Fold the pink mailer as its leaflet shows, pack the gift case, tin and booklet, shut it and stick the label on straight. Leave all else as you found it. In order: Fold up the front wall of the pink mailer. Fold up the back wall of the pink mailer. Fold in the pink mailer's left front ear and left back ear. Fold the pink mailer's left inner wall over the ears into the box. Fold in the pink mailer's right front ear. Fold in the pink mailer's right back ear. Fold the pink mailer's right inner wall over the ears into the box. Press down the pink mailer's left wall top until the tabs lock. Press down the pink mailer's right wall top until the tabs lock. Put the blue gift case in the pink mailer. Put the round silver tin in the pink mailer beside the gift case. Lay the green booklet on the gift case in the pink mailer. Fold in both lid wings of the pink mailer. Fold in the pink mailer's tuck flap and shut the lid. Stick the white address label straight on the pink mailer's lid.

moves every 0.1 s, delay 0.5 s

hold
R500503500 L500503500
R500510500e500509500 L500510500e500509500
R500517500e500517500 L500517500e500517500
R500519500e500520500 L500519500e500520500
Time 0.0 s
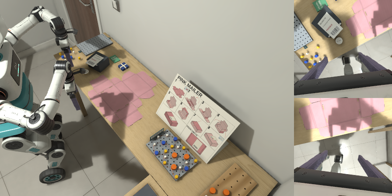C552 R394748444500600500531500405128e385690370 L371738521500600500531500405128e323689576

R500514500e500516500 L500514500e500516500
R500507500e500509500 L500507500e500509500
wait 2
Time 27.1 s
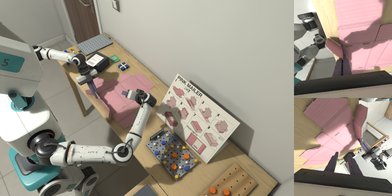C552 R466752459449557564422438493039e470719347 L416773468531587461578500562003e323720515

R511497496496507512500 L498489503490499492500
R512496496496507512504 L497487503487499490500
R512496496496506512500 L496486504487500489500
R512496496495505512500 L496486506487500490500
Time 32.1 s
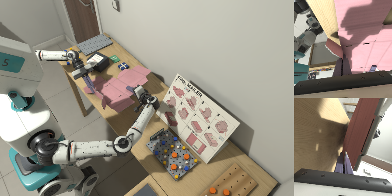C552 R466754473442537573461409515002e468726359 L413764471548563439579500562003e305726514

R497498495509490486500 L502500498501500500500e501495501
R497502492507489486500 L502501498502500501500
R497505490505488486500 L503503498503500502500
R497506489503486485500 L503503498504500502500
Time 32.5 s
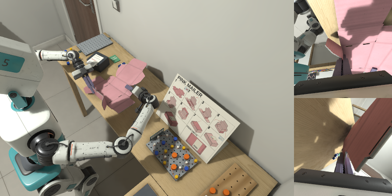C552 R465751473442537573445417498002e468726359 L413764471548563439579500562003e306725514

R498506488502485485500 L503503498505500502500
R499508488502485484500 L503503498505501503500
R500512486502487483500 L504504497505501504500
R502517484501488482500 L504505496507501505500
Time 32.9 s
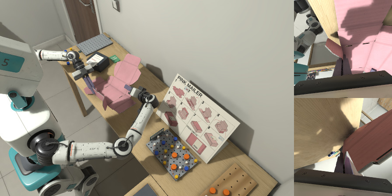C552 R464750472442537572431431479002e468727357 L414764469548563439578500562003e306724515

R503520484500489482500 L505506495507501505500
R504519485500490482500 L505506494506500505500
R504522485501491481500 L505507494507500505500
R504526486502493480500 L504508495508500506500
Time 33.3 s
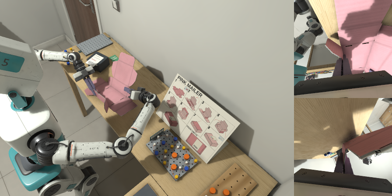C552 R464752468438542566423449461003e468726358 L416765467547567442578500563003e309724515

R505529487502495480500 L505508495509500507500
R505532487501496481500 L504509495509500507500
R504526490500498484500 L503507496507500505500
R504520493499499488500 L502504498504500503500
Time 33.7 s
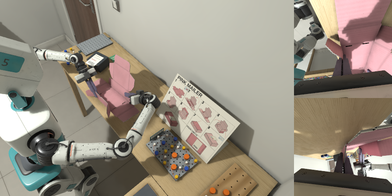C552 R464758462439552560421470447003e468726356 L418768465542574448578500562003e316722515

R503513496498499492500 L502502499501500501500
hold
hold
R502506498
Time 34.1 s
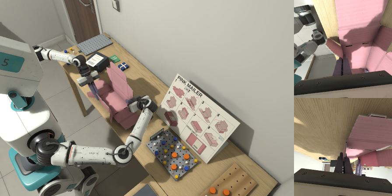C552 R466768456449561560421495439003e468728348 L420771463534584458578499562003e326720515

L501500500499500499540
L501500500499500499540
L501500500498500499540
L500500500498500499540
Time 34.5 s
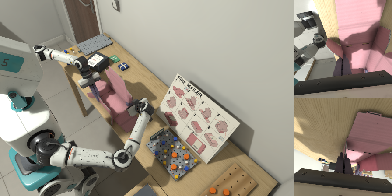C552 R466772455454564561422504438003e468729344 L420773462530588463578499562003e330718515

L500500500499500499522
hold
hold
hold
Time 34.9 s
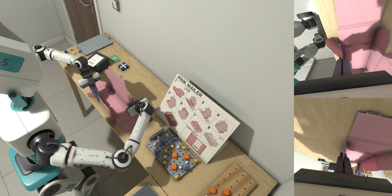C552 R466772455454564561422504438002e468729344 L420773462530588463578499562004e330718514

L499500501500500500505
L495500505498499498500
L489499511495498496511
L483498519492497493500
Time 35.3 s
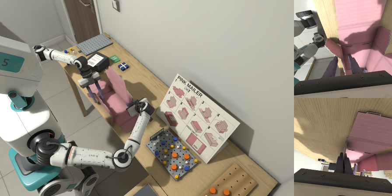C552 R466772455454564561422504438002e468729344 L420773462531587462578499562048e329719515

L478497524489495491510
L476496526488495491500
L479497527489495491540
L495498532495491495500
